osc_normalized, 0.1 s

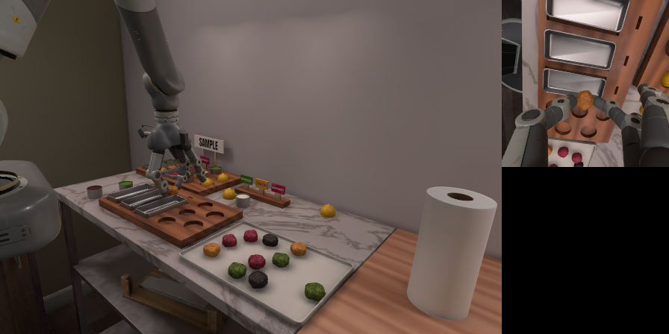R 470 159 87, 3 0 -100, 95 33 3, 28, tips 0 -27 176, 30 100 175, 0 24 178, -30 98 175. Base. Camera 85 -621 392, 63 73 -28, 76 -65 3

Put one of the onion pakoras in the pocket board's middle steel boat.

[-0.028, 0.137, -0.010, 0.000, 0.000, 0.000, 0.82, 0.000, 0.000, 0.000, 0.000, 0.000, 0.000, 0.000, 0.000, 0.000, 0.000, 0.000, 0.000, 0.000, 0.000, 0.000]
